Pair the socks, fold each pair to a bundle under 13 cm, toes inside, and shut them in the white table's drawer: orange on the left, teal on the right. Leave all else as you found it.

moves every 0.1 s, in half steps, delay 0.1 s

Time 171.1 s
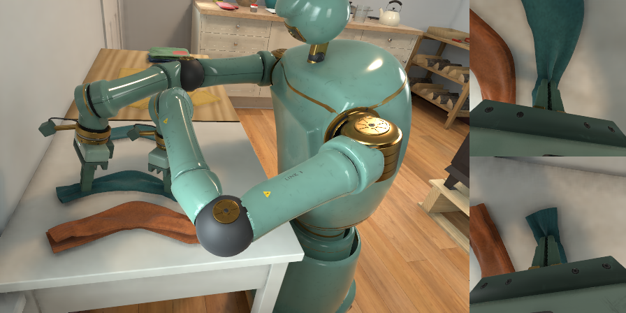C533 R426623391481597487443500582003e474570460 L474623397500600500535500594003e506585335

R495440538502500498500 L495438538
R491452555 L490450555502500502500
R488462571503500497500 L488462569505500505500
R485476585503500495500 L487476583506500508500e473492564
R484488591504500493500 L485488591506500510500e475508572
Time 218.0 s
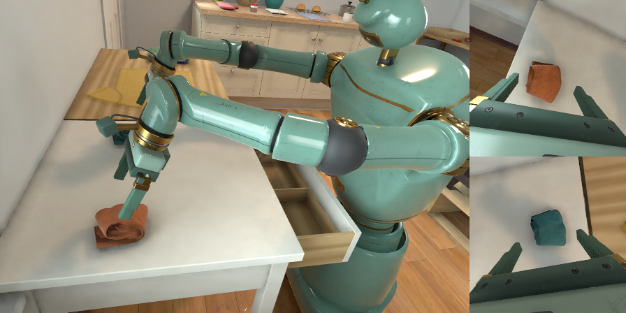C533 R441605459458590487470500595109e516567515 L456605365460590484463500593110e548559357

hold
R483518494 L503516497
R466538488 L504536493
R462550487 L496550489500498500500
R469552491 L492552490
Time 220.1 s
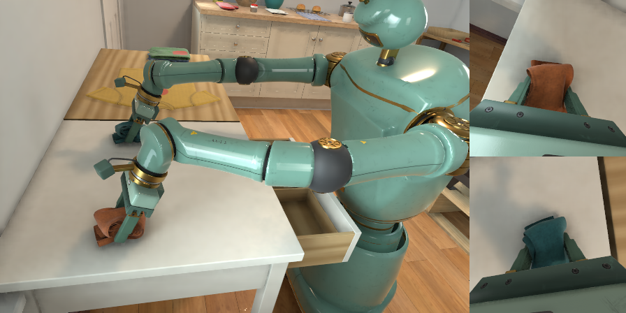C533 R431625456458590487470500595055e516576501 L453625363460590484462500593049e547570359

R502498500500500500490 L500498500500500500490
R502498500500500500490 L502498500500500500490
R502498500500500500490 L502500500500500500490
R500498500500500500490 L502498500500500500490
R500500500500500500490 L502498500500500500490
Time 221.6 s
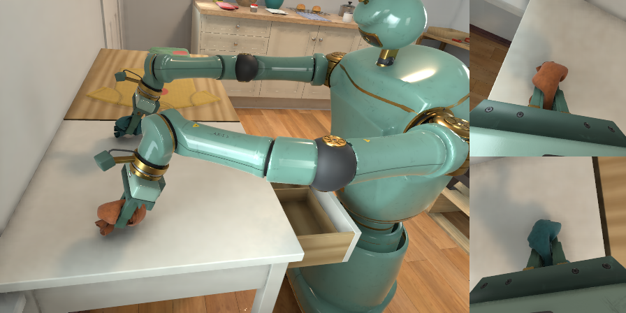C533 R433619456458590487470500595015e516574503 L455619363460590484462500593014e547567357

R557452513e503480570 L555454512500500500500e533464446
R566456515e506478573 L566458515
R576456517e509480570 L577456515
R576462517e511482560 L575462515
R549476511e509486535 L547476510
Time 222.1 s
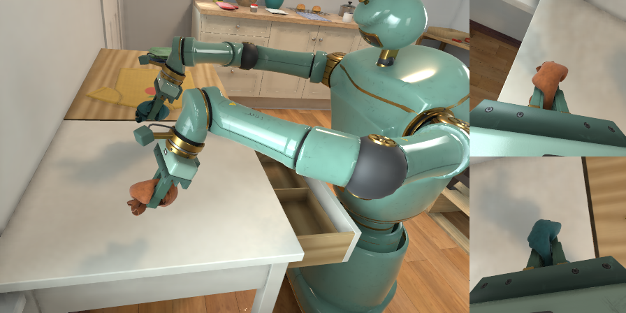C533 R450607459457590487470499595015e517569521 L472607367459590483462500593014e556558342

L518492504
hold
R500500500 L500500500
hold
hold
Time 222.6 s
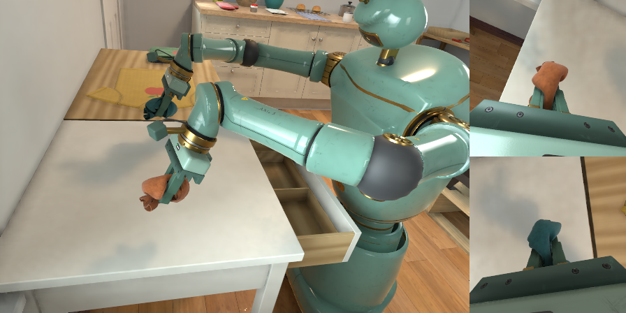C533 R453605460459590487470500595015e518568526 L475605368460590484462500593014e559555339

hold
B499500500
B498500500
B496500500
B494500500
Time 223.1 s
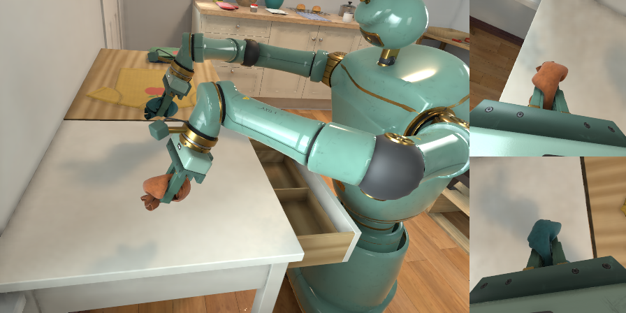C533 R454605461458590487470500595015e519568526 L476605368460590484462500593014e560555339

B493500500
B492500500
B492500500
B491500500
B490500500
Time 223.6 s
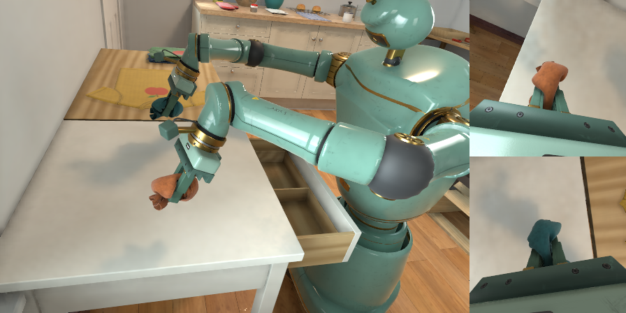C533 R458605461458590487470500595015e522568527 L480605369460590484462500593014e564555340

B490500500
B490500500
B490500500
B491500500
B492500500
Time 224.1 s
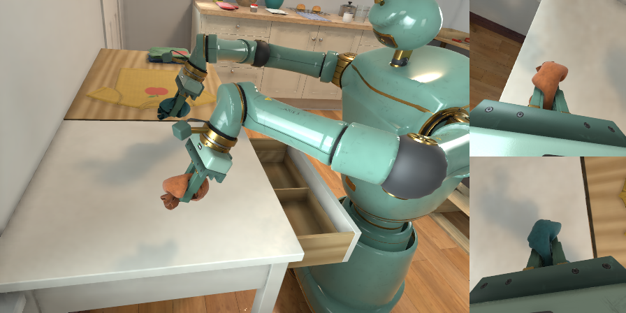C533 R464605463458590487470500595015e528568528 L486605370460590484462500593014e569555341

B493500500
B494500500
B495500500
hold
B498500500
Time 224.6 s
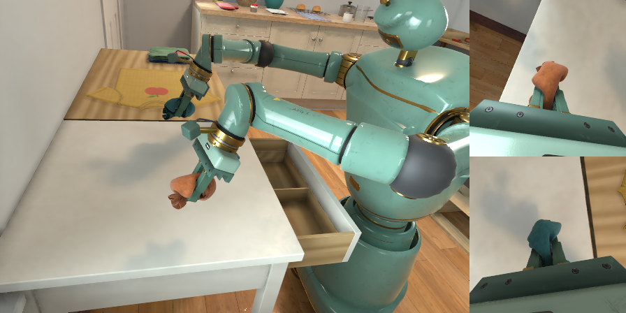C533 R467605463458590487470500595015e531568528 L489605370460590484462500593014e573555342

B493500500
B480500499
B466500499
B455500500
B448500500
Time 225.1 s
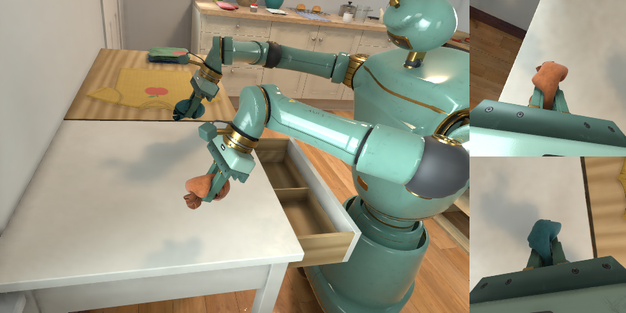C533 R477606466459590487470500595015e540568531 L499605373460590484462500593014e581555344

B446500500
B451500499
B462500499
B476500500
hold
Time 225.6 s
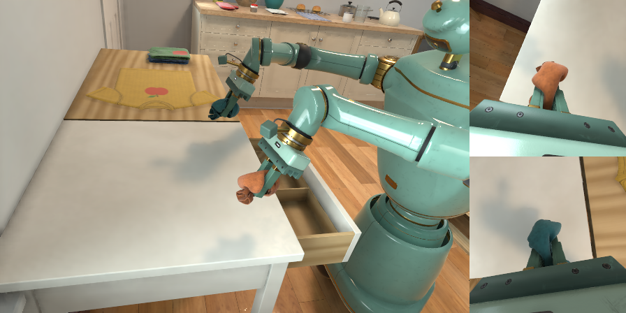C533 R502604472458590487470500595015e565568536 L524604379459590484462500593014e606555349

hold
hold
hold
R504496501 L504496501
hold
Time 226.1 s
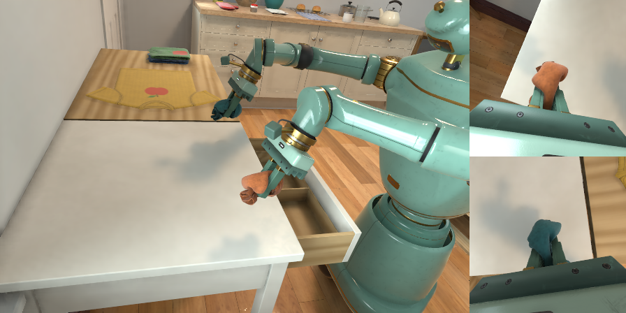C533 R503605472458590487470500595015e568568537 L525605379460590484462500593014e609555350

hold
R530500494501502496500 L522500519501504496500
R575504486500504490500 L557504549500508490500
R600506481501506486500 L578506566501512486500
R607506480503508484500 L583506571501512484500
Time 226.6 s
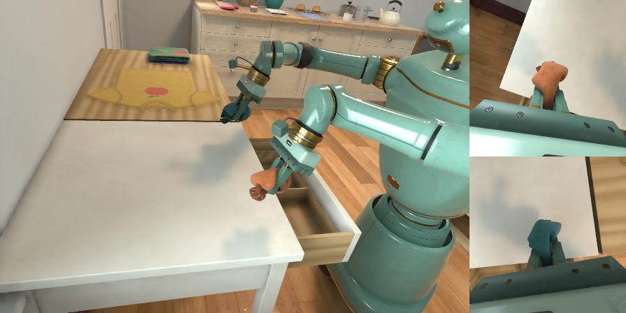C533 R513606469462592488472501596015e568567538 L533606385463592485466501594014e610554349

R605510480503506484500 L581512569502512482500
R603516480504506482500 L577516568502512482500
R596530484504506480500 L572530563504510480500
R583546485505504479500 L564546553507508479500
R566564490505504477500 L553564540509506479500
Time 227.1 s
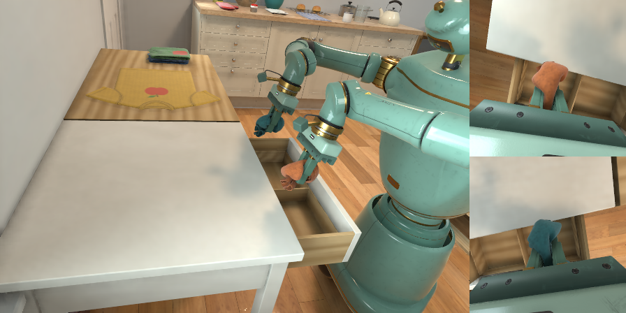C533 R540611464475597493478501597015e569563539 L553612403477597491476503597014e609551350

R548578494507502477500 L541578527511504480500
R534584495506500483500 L529584519508502483500
R519584496505500489500 L516586512506502489500
R510582500 L509582506503502495500
R504578499498500498500 L504578501
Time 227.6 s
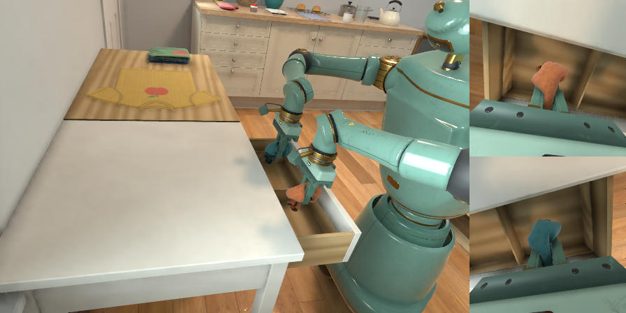C533 R550634463492600499479500598015e567572535 L561634409492600498479500598014e606562352

R502572500 L502572500
R502564500 L502566500
R502556500 L500556500
R500548500500500502540 L500546500502500500540
R500532500500500502540 L502530500502500500540
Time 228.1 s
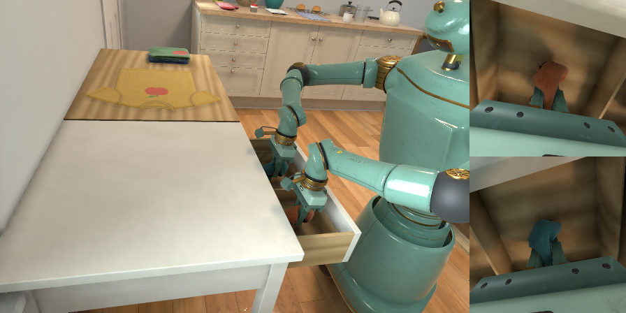C533 R550652463492600498478500598015e569585534 L562652409492600498479500598017e605575353

R502512500500500500540 L502512500500502500540
R502500500500500500529 L502500500500500500531
hold
hold
hold
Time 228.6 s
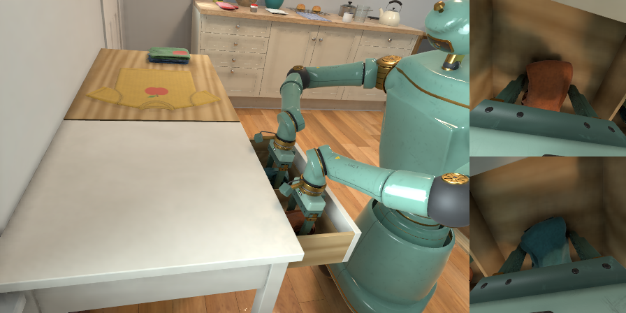C533 R550655463492600498478500598084e570587533 L562655409492600499479500598085e605577354

R500478500 L500480500
R500450500 L500450500
R502428500 L502428500
R502418500 L502420500
R502418500 L503416495
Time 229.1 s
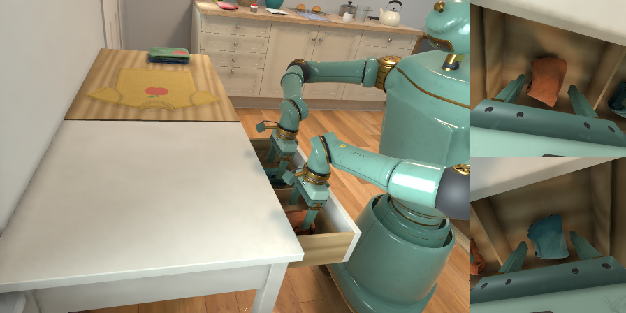C533 R550644463492600498478500598084e569582534 L562644409492600499479500598085e606572352

R502420500 L505414487
R502428500 L506416473
R502438500 L512422455500500500500
R502452500 L516432438500500502500
R502466500500502502500 L518438426
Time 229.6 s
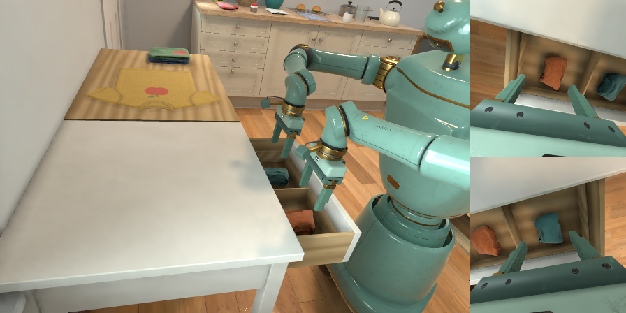C533 R550624463492600498478500598084e568568535 L563621401491600499479499598085e611558346

R500474500 L518442418498500500500
R500476500500500502500 L518444416498500500500
R502482500 L516460438
R502490500 L508482471
hold
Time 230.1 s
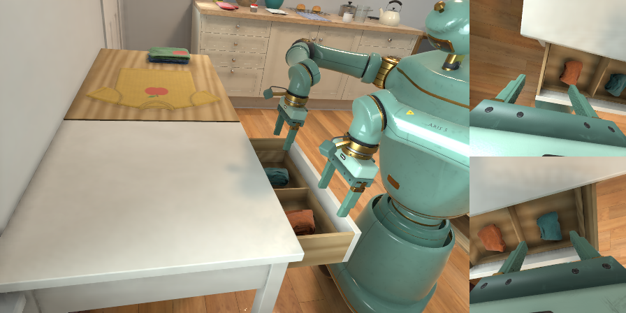C533 R550618463490599498479500598084e568564536 L568608382490599498479499598085e626552335

hold
R507500497500500500460
R540508484500500498460
R578516472501500496460e494504472
R594518465501500494488e493504466
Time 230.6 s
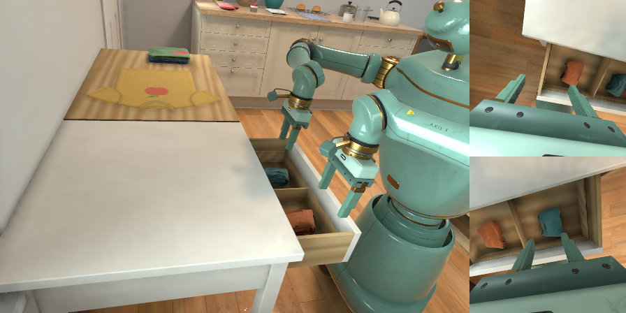C533 R556620460491600498479500598044e567563535 L567608382491600498479500598085e626552335

R596518466501500494500e493500459
R596518466501500494500e494498452
R596518466501500494500e496500446
R595518468501500494500
R591522469502500492500
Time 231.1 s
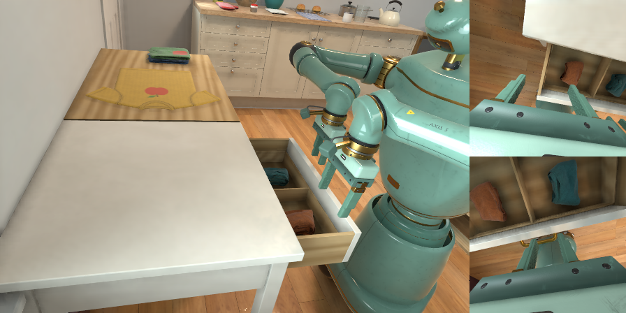C533 R582625451496600499479500598039e566563522 L567608382491600498479500598085e626552335

R577534474
R560550480499500496500
R537570490
R519582496e505572489
R500576498e506572499
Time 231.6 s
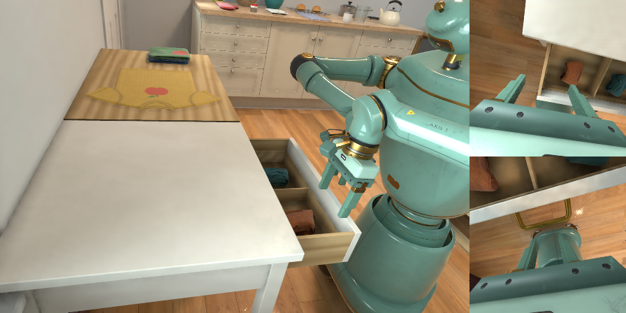C533 R598639445499600500479500598039e566570509 L567608382491600498479500598085e626552335

R488562497
R472540496499500504500
R457520493498500508500
R441508487497500512500
R430502485497500516500
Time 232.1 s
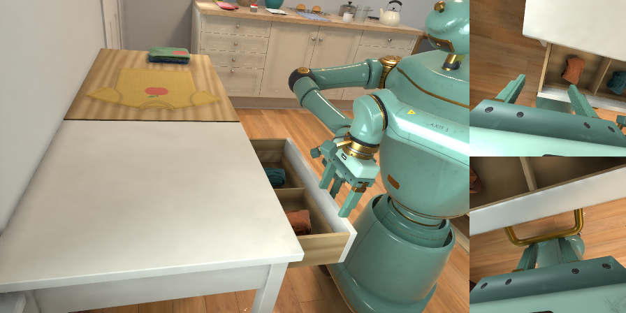C533 R591651444496600499479500598039e567582510 L568608382490600498479500598085e626552335

R420500482496500520500
R418498482495500521500
R418498482495500521500
R416496482495500521500
R418496482493500521500
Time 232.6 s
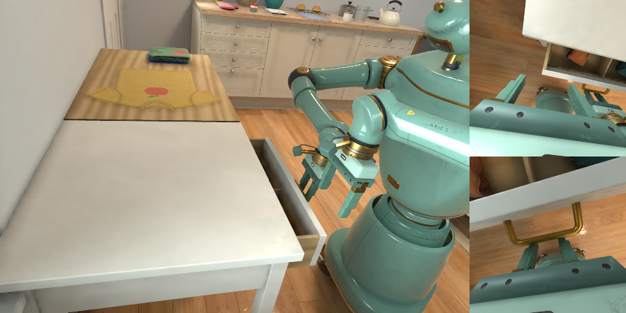C533 R570652439478597496479499598039e567582510 L567608382490600498479500598085e626552335

R422496483494500519500
R432496485496500518500
R445496488497500514500
R461498491496500509500
R469498493498500508500
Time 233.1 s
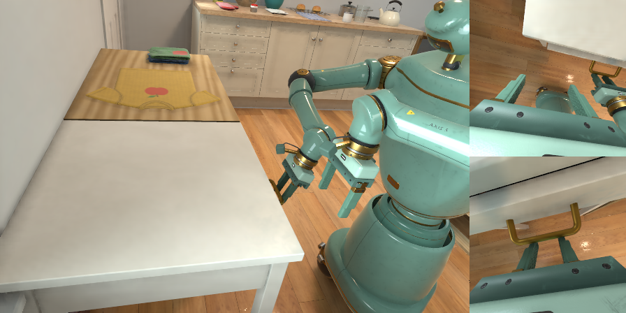C533 R551652435464593492479500598039e567584510 L567608382490600498479500598085e626552335

R475498494499500506500
R477498495
R486498497500502502500
R496496499500502502500
hold
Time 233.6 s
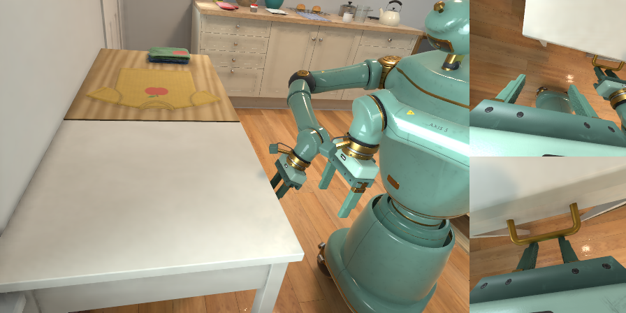C533 R545652434460591492479499598039e567584509 L567608382491600498479500598085e626552335

R500498500
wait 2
R498498500
hold
R496498499
R496498499
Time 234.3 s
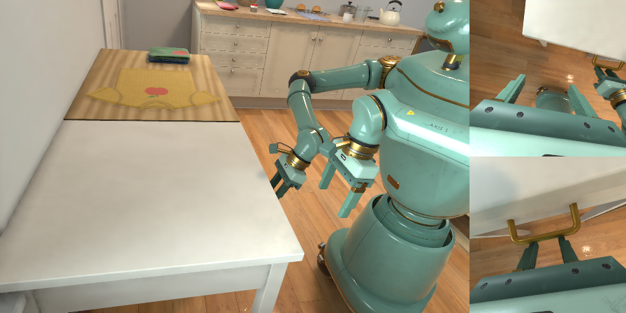C533 R545652433460591492479500598039e567584509 L567608382491600498479500598085e626552335

R496498499
R496498499
R496498499
R496498499
hold
